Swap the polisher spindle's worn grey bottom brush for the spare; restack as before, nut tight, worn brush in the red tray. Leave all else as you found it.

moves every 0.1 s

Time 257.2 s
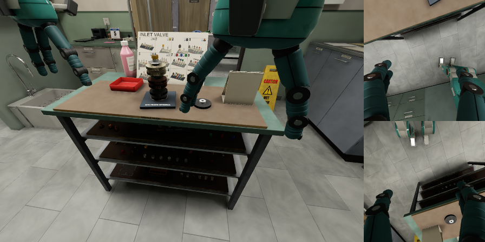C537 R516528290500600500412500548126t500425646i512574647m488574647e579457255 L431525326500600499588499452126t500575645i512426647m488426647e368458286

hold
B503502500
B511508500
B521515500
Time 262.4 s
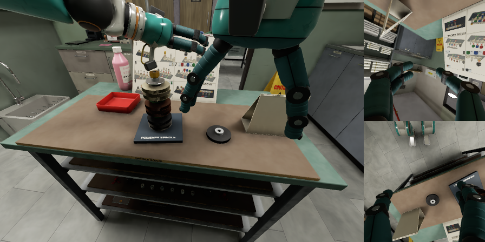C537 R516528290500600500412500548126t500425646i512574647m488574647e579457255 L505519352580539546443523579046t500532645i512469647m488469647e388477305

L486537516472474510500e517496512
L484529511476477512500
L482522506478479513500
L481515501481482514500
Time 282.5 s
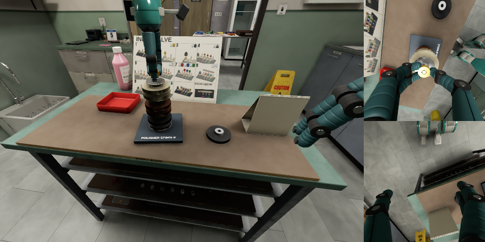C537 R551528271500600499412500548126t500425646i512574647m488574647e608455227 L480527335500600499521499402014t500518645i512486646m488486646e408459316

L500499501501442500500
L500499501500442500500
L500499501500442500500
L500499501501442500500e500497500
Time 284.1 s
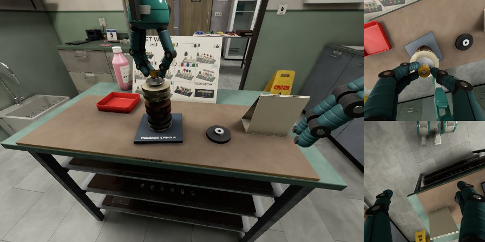C537 R551528271500600499412500548126t500425646i512574647m488574647e608455227 L480527336500600500581500442023t500522645i512482646m488482647e408457316

L500500500500558500500t500505500m500492500
L499500499500558500500
L499500499499558501500i500497500m500498500e500499500
L500500500499558501500
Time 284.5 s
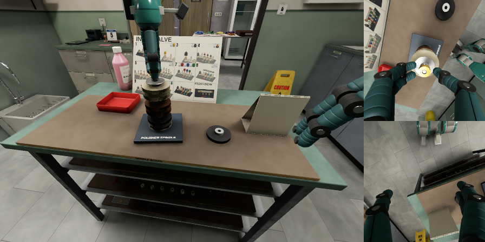C537 R551528271500600499412500548126t500425646i512574647m488574647e608455227 L480527336500600500507500400034t500526645i512476646m488475647e408458316

L501500500500559500500
L500501500500558500500
L500500500500559500500e500498500
L500500500499558500500
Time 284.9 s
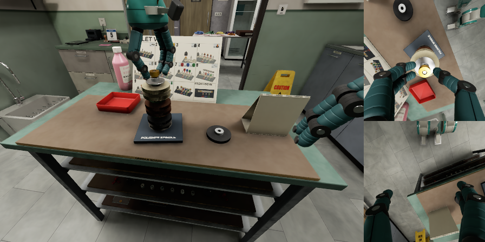C537 R551528271500600499412500548126t500425646i512574647m488574647e608455227 L480527336500600500427500431034t500526645i512475646m488475647e408458316

L500499500499558500500
L500500500500559500500
L500500500500558500500
L500500500500559501500e501498500
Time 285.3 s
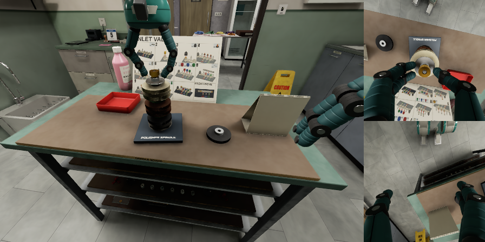C537 R551528271500600499412500548126t500425646i512574647m488574647e608455227 L480527336500600500401500513034t500526645i512475646m488475647e408459316

L500500500500558500500
L500500500500558500500
L500501500499559501500
L500500500500559500500e500499500
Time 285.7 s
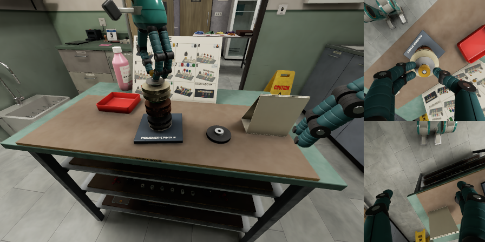C537 R551528271500600499412500548126t500425646i512574647m488574647e608455227 L480527336500600500447500585034t500526645i512475646m488475647e408459316

L500500500500558500500
L500499500500558500500
L500500500500559500500
L500500500500558501500e501499500
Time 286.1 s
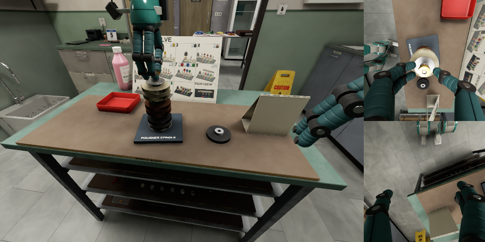C537 R551528271500600499412500548126t500425646i512574647m488574647e608455227 L480527335500600500532500595034t500526645i512475646m488475647e407459316

L500500500500559501500
L500500500499559500500
L500501500499554500500
L500500500500534500500
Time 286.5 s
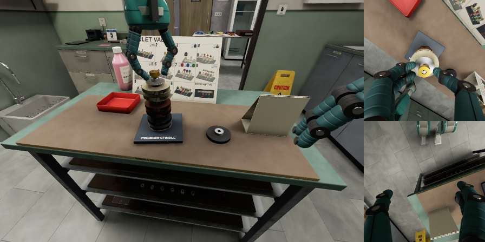C537 R551528271500600499412500548126t500425646i512574647m488574647e608455227 L480527336500600500591500542034t500526645i512475646m488475647e408460316

L500500500
hold
L500500500500500500500
hold
Lt500496500i500503500m500504500
Lt500495500i500504500m500505500
L500499500500499500500m500505500
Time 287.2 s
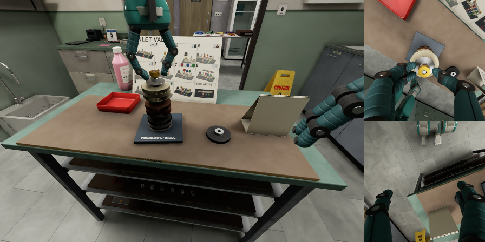C537 R551528271500600499412500548126t500425646i512574647m488574647e608455227 L480527335500600500593500538029t500524645i512477646m488477647e408460316

L500499500500498500500t500495500i500504500m500505500
L500500501500498500500t500495500i500504500m500505500
L500500500500494500500i500504500m500505500
L500500500500487500500t500501500i500504500m500505500e500496500
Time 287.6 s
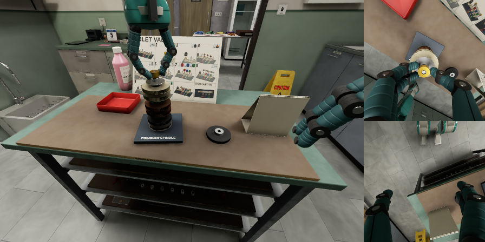C537 R551528271500600499412500548126t500425646i512574647m488574647e608455227 L480527336500600500590500543020t500519646i512481646m488483647e408460316

L499500500500469500500t500501500i500504501m500505500
L499500500500452500500i500504501m500501500
L500500500501445500500i500504501
L501500500501442500500i500506500
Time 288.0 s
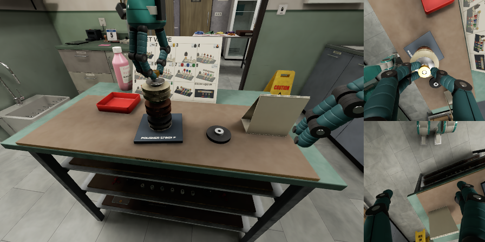C537 R551528271500600499412500548126t500425646i512574647m488574647e608455227 L480527336500600500548500588019t500521646i512485647m488484647e408459316

L501500500500442500500t500496499i500503499m500504499e501497500
L501500500500442499500t500489496i500508496m500510496
L501499501501442499500t500482493i500512494m500515494
L501500501500442500500t500481492i500515493m500516494
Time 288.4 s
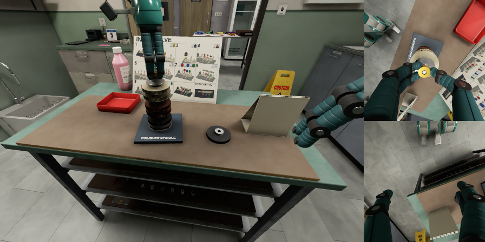C537 R551528271500600499412500548126t500425646i512574647m488574647e608455227 L480527336500600500463500593015t500518645i512487647m488486646e408459316

L501499500500441500500t500484493i500513494m500514495e501498501
L501499500501441500500t500482492i500515493m500514494
L500499500501442500500i500514494
L500499501500442499500
